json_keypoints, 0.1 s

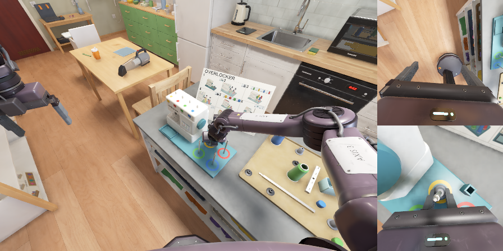R 609 -175 47, 41 -3 -91, -9 -100 0, 24. L 466 385 396, -4 0 -100, 29 -96 -1, 110. Base. Head -6 48. Camera 135 -6 730, 66 -6 -75, -10 -100 0
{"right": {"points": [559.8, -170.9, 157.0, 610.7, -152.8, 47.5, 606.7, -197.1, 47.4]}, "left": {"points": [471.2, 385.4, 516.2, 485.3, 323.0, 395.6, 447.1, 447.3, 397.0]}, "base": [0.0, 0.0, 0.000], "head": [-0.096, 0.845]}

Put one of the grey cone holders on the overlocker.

{"right": {"points": [558.7, -171.7, 155.1, 610.1, -148.2, 45.6, 605.1, -203.4, 45.5]}, "left": {"points": [471.3, 384.8, 516.3, 485.3, 322.5, 395.7, 447.1, 446.8, 397.1]}}
